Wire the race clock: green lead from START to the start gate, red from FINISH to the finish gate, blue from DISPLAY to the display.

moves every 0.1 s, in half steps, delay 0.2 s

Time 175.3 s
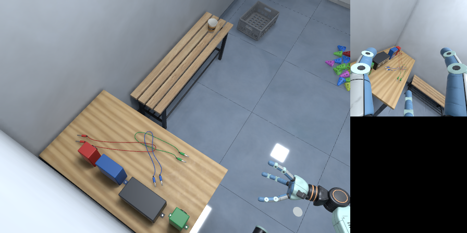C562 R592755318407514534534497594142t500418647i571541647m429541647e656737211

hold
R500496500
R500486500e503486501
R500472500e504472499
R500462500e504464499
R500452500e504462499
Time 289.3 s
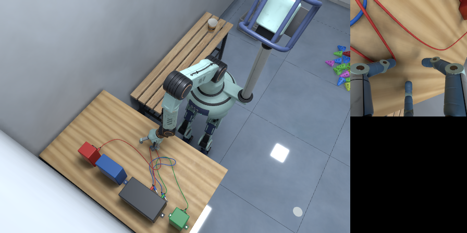C562 R466875406445584501440460569063t500462641i534520642m465520642e507737415

R562504505503504500500t500495501
R561504500503504500500t500494501
R561504495503504500500
R562504489503504500500
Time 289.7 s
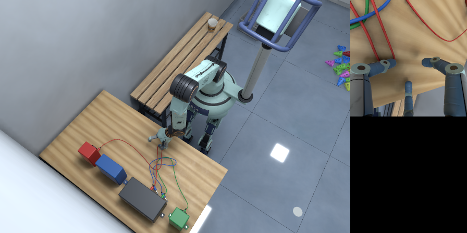C562 R479875407445583503442459571063t500462642i534520642m465520642e515737410

R561504485502504499500
R559504483502504499500
R558504479502504499500
R557504475503504500500t500494501
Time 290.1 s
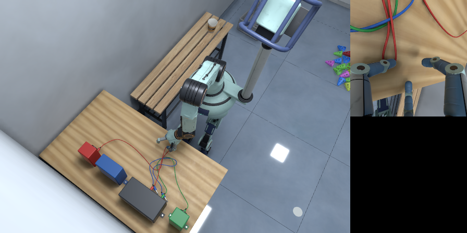C562 R492875404445584505445459573063t500462641i534520642m465520642e525737405

R556504473501504502500
R553504470500504500500
R554504467502504499500
R549504466502504499500
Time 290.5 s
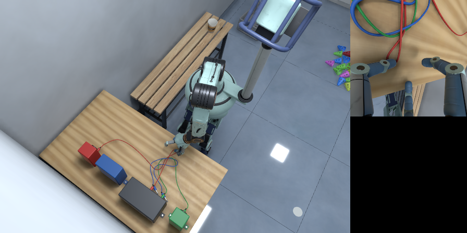C562 R504875398445583507447459574062t500462641i534520642m465520642e536737401

R541504471
R529502475500502500500
R511492482
R495478488
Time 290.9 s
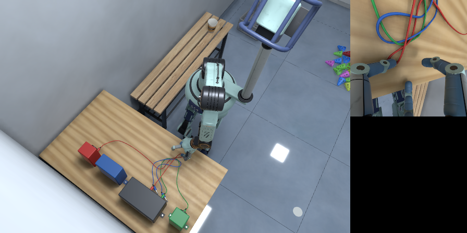C562 R512875392445583508449459576062t500462641i534520642m465520642e543738399

R480464486500494497500t500498500
R466458479499486496500t500502500
R444466466497482497500t500503500
R427476452496482498500t500503500
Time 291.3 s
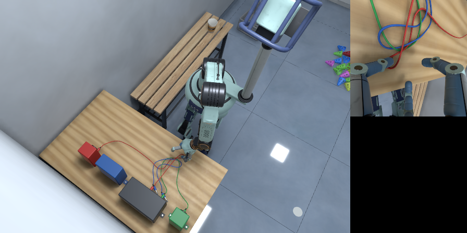C562 R509869389447584506445460573066t500457642i534520642m465520642e541731404

R418486444496482501500
R418494444497482503500
R423500447498482504500
R431504454500480503500
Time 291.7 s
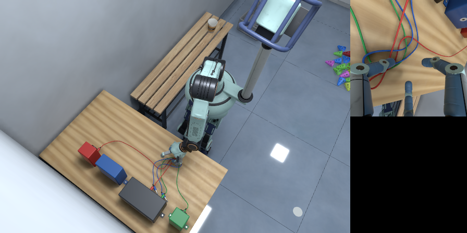C562 R492865377447584497435462566064t500460642i534520642m465520642e531731407

R449508465503480503500
R465510477503482503500
R481506487501488502500
hold
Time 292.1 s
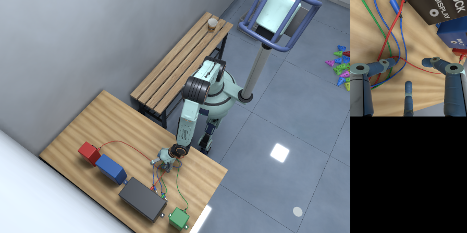C562 R480866369446584491428459555064t500460642i534520642m465520642e524735407

hold
hold
hold
R498502501502514499500
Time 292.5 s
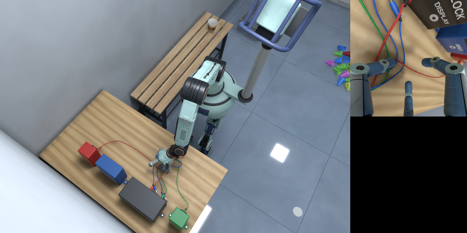C562 R479867368446583490427459554064t500460642i534520642m465520642e524735407

R495506504500530497500
R493508504502540496500
R491506505502546496500
R494508505500550494500
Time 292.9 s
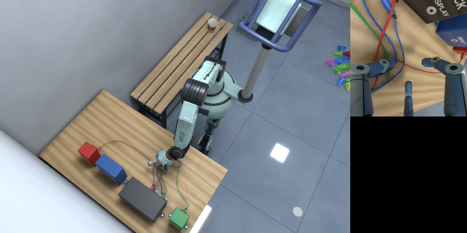C562 R478868369446584501438460567064t500460642i534520642m465520642e523737405

R494508502500552494500
R494508502502552493500
R494508502503550495500
R494508500503550495500
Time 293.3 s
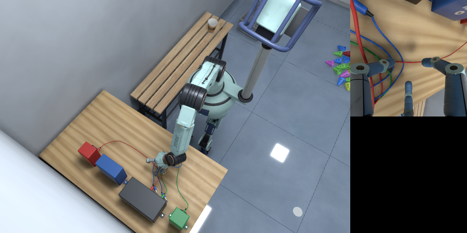C562 R477869371455587521466461586064t500460642i534520642m465520642e521743402

R496506498500548494500
R496506498500542494500
R496508498502534496500
R497514500502520499500
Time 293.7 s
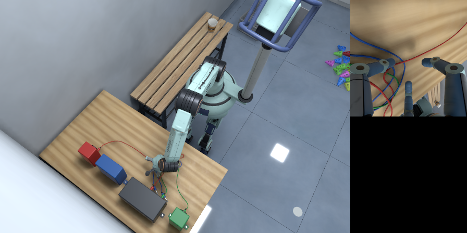C562 R476871371469588536497461592064t500460642i534520642m465520642e517750400

R498520501
R500520500
R500516500
R500510500
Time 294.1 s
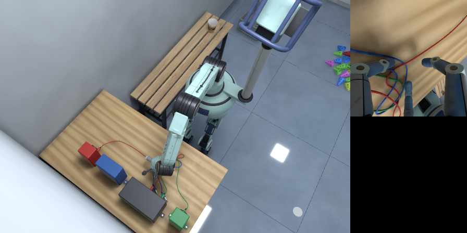C562 R476874372473588540505460592064t500460642i534520642m465520642e516754399

R498508501
R489506502500496500500
R474504506501490502500t500498501
R455504509503478503500t500497501
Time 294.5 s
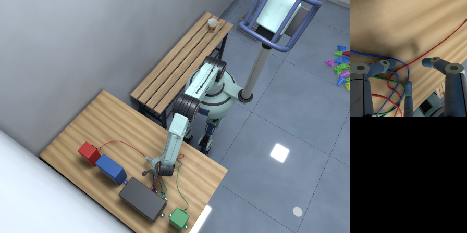C562 R475876371472588538503461592062t500462641i534520642m465520642e515755399

R444504511503466503500t500496501
R441502517501462504500t500495502
R440502519501462504500
R442504521502462506500t500495502
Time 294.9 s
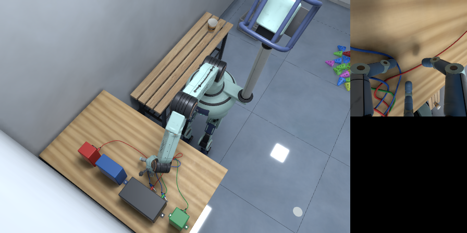C562 R464876373463587532484460591062t500462641i534520642m465520642e512753401

R444504524502462506500t500495502
R443504525501462504500
R441504527501462504500t500495502
R444506527501462507500
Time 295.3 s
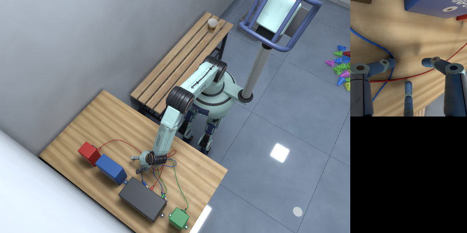C562 R452875377453586519461460583064t500460642i534520642m465520642e507750406

R447506527501462507500t500496501
R447506530501462504500
R447508530501464504500t500497501
R452508530501474504500t500499501
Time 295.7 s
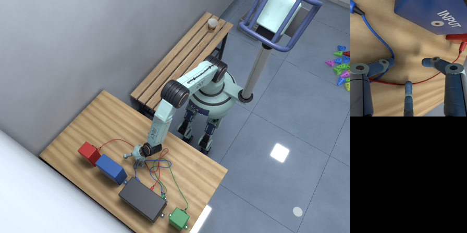C562 R440875382446584504440459569065t500459642i534520642m465520642e501747413

R455508533500484503500t500499501
R456508535501492502500t500500501
R456506535
R457506536
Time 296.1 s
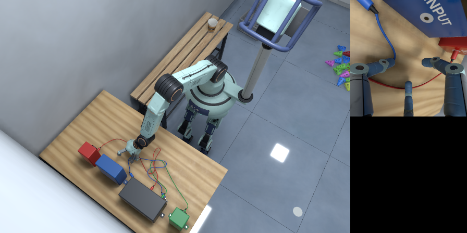C562 R430875388446584496432459560064t500460642i534520642m465520642e494747419

R460506537t500499500
R469506532t500499500
R477504522
R491496511t500500501
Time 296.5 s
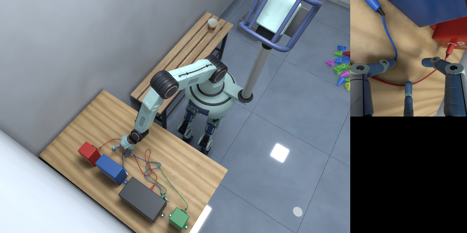C562 R422875395445584496432459560064t500460641i534520642m465520642e490747423

R503486500
R513470494t500501500
R525460492501504502500
R544462484500512500500
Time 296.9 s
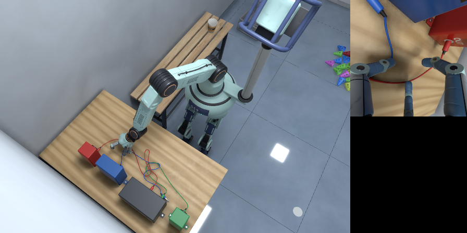C562 R422872395445583496432458560064t500460642i534520642m465520642e491744424

R564470477500520500500t500499500
R585476470500524500500
R602482463502526499500
R610488459502526496500
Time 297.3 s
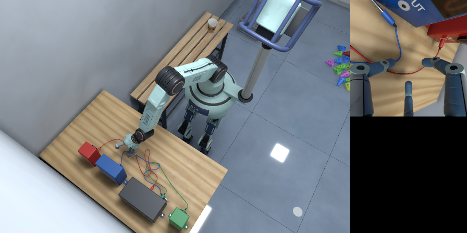C562 R436864391445583503440458568064t500460642i534520642m465520642e500737420

R612496459503524495500
R610500459505524493500
R608504457503526492500
R598508458502528490500
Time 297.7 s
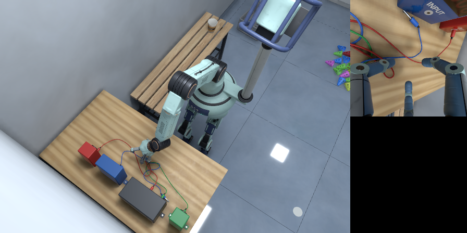C562 R460863383449585514453458578064t500460642i534520642m465520642e514735412

R585508461501528492500
R566510467501522492500
R546510477499514493500
R522506486
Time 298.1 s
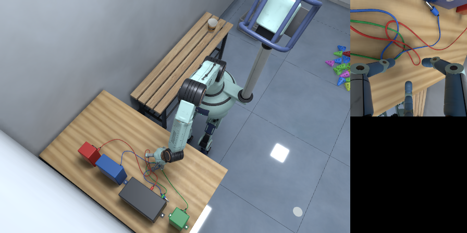C562 R479864375457587524466460585064t500460642i534520642m465520642e523738405

R506502495
hold
hold
hold
R492496507505490509500
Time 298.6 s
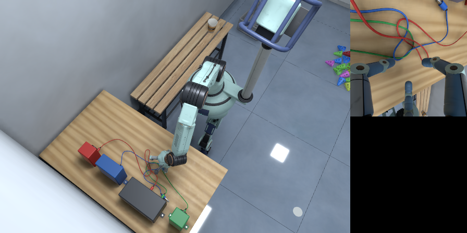C562 R483865373459588525468461586064t500460642i534520642m465520642e524739404

R484492511508478519500
R482492513511466528500
R480494514512456532500
R478494514509448532500
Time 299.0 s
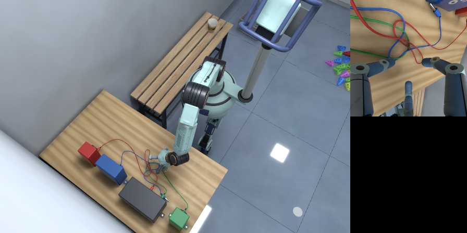C562 R479864375445581522461452579064t500460642i534520642m465520642e526739403

R472492513505446527500
R466492516498446523500
R457494518492446518500
R451494516482448507500
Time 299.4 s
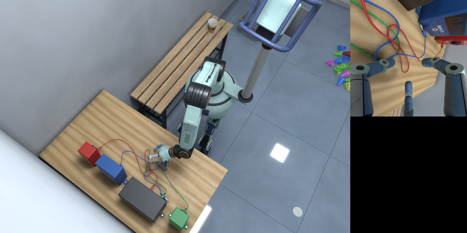C562 R472861377425566498445440558064t500460642i534520642m465520642e526738404

R448494516475452498500
R445496516468458490500
R444496514463462484500
R441498514462464480500
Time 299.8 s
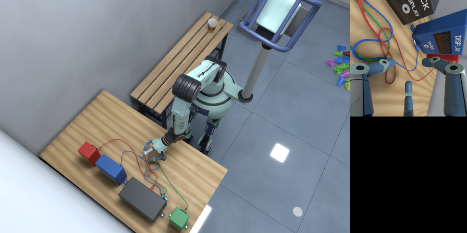C562 R462860379432562460427449545064t500460642i534520642m465520642e510736414

R441498511464464476500
R443500510466462476500
R443502510470458481500
R444502508477452483500
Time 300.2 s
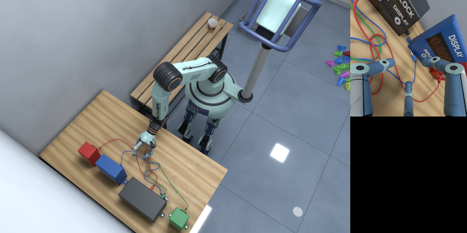C562 R451860380458557429409474533064t500460642i534520642m465520642e490739431

R446500507484448487500
R450502506495444494500
R454502502506442500500
R459502501514442507500
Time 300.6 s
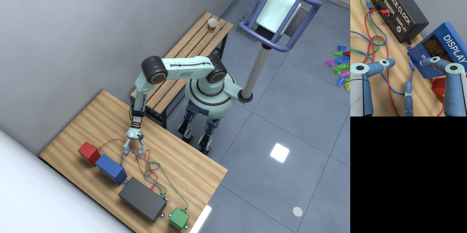C562 R441860380494551414401485498064t500460642i534520642m465520642e476748444

R465502499522444510500
R473502497526452512500
R478502495526460515500
R478502495519474513500
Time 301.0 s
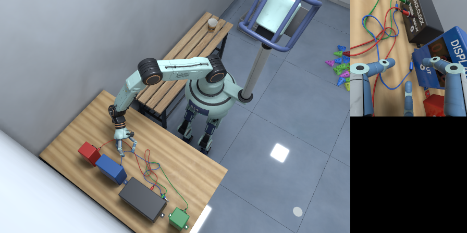C562 R435861381524564427412483456064t500460642i534520642m465520642e473755445

R478504495513484510500
R487504498
R496500498503498503500
R500500500
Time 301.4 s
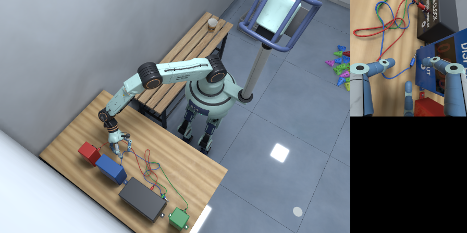C562 R430862380529573438420483442064t500460642i534520642m465520642e473759443

hold
hold
hold
R513508502506502498500
R527516503516504497500
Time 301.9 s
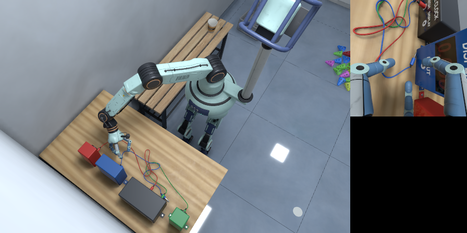C562 R430862380528574438421482442064t500460642i534520642m465520642e473758442

R539524503523508496500
R548530504527508495500
R544530505526508496500
R537526503521506497500
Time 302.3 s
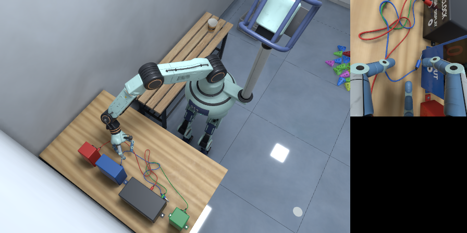C562 R437867382528580447418491444064t500460642i534520642m465520642e476755439

R521524503514504498500
R507524502
R500522500
R500516500
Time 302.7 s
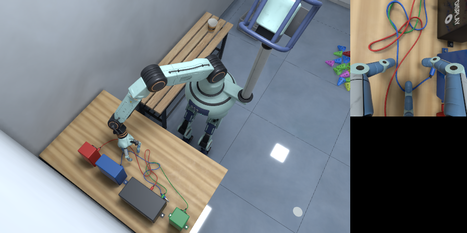C562 R443873383527586457415500447064t500460642i534520642m465520642e478755435

R502508511
R504502523
R508500538500504500500
R511500546500510500500m499500501
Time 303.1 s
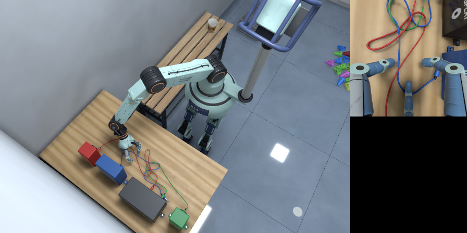C562 R444875384527586457415500447064t500460642i534520642m466520641e477755436

R518500548500512500500
R520500548502510499500
R522500547502510499500
R523500546500512500500m498500501
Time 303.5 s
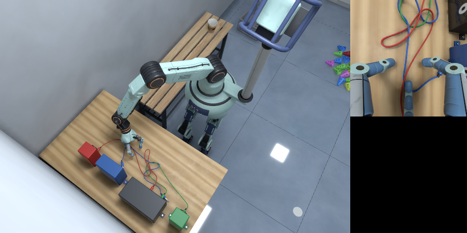C562 R447875394524586455412500453063t500460642i534520642m467520642e477750441

R528502545500512500500
R529500543502510499500m497500500
R521502534502510499500
R515500521502510499500m496498500
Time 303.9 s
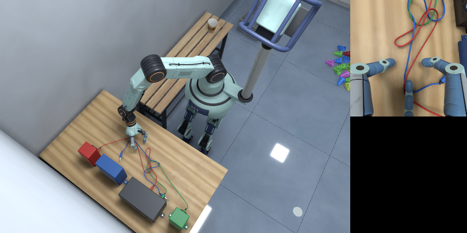C562 R452875404520586453408500460063t500460642i534520642m467521642e478744446

R509492508502508499500
R505482496m496495500
R504470486501504502500
R507462481504506507500t500495505i505503505m493500505
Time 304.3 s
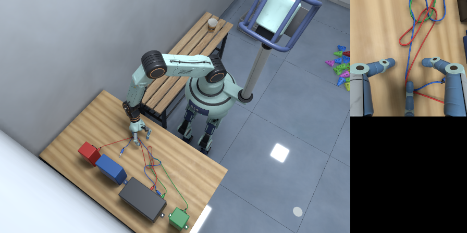C562 R454874407517586453406500466065t500460642i534520642m465522642e479741447

R517464477504506517500t500483505i515509505m485509505
R528470471505502527500t500478503i519511503m483512503
R536474462513494536500t500484501m489510501
R545476451522488541500t500492500
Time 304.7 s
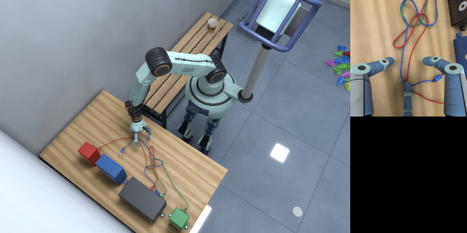C562 R457867403507588454405492469086t500449647i543525647m454524647e488731443

R553480439532480541500i503502500m498502500
R556482431537474537500
R559484421538470536500
R556488415538472536500
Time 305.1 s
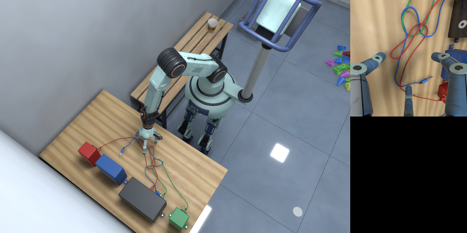C562 R466862392484594470416471455110t500437647i554531646m446531647e506724430

R552494419535480525500
R550496426533488514500
R545500433532494504500
R542504432529500488500
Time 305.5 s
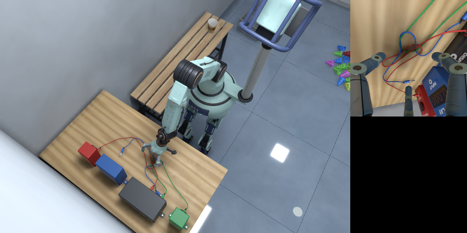C562 R478860375466594491433469432110t500437647i555532647m445532647e520726416

R541506434526504472500
R534506444520506462500
R525508458510506460500
R517508467504502471500
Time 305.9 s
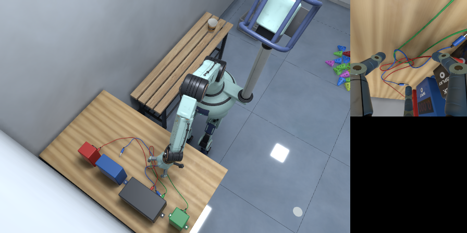C562 R487860361477597512431492428110t500437647i555532647m445531647e522737406

R513508473498498483500
R510506484498498491500
hold
hold
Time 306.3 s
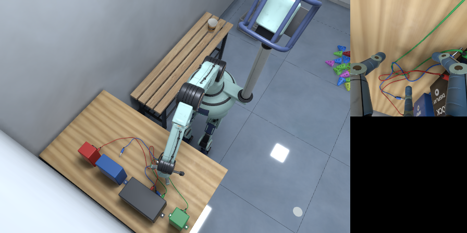C562 R492862354495599515431508428110t500437647i555532647m445531647e520742403

hold
hold
hold
R483498517500502500500
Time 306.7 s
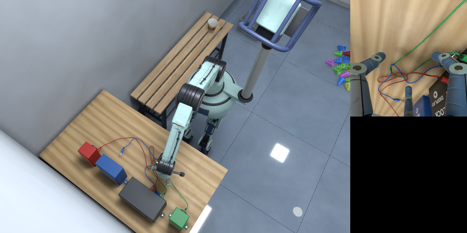C562 R492862354496599515431508428110t500437647i555532647m445531647e519742404

R465494533501502502500
R449494541503502500500
R438496545503502500500
R431500543503502500500
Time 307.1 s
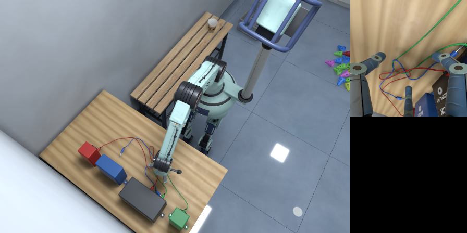C562 R485861360496599516430508429110t500437647i555532647m445531647e516741406

R431508536504502502500
R437518528
R444526521504502502500
R456534514
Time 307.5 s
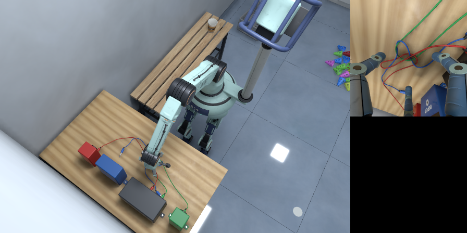C562 R470863368495598518429510430110t500437647i555532647m445531647e508743410

R471538509
R487536503501500502500
R497534500
R500528500
